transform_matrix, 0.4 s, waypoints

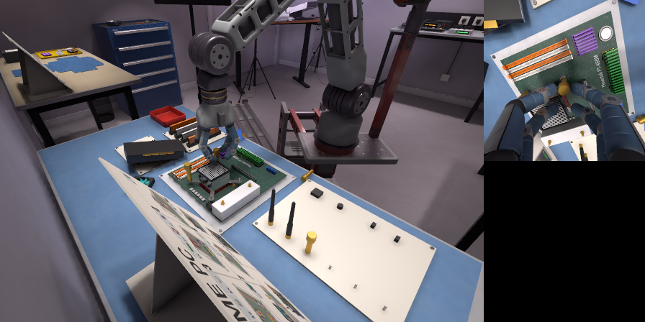R 622 -438 78, 0 0 -100, -41 91 0, 19, tips 18 -18 146, 18 17 146, -18 18 147, -18 -17 146. Base. Camera 1159 -365 439, -81 -1 -59, -1 100 -1
matrix: -0.913 -0.408 0.005 0.622 -0.408 0.913 -0.002 -0.438 -0.003 -0.004 -1.000 0.078; gripper: 0.019; thumb: 0.018 -0.018 0.146; index: 0.018 0.017 0.146; middle: -0.018 0.018 0.147; ring: -0.018 -0.017 0.146
base: 0.000 0.000 0.000

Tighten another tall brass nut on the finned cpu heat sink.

matrix: -0.915 -0.404 0.005 0.622 -0.404 0.915 -0.001 -0.438 -0.004 -0.003 -1.000 0.078; gripper: 0.011; thumb: 0.018 -0.013 0.146; index: 0.018 0.013 0.146; middle: -0.018 0.013 0.147; ring: -0.018 -0.013 0.146
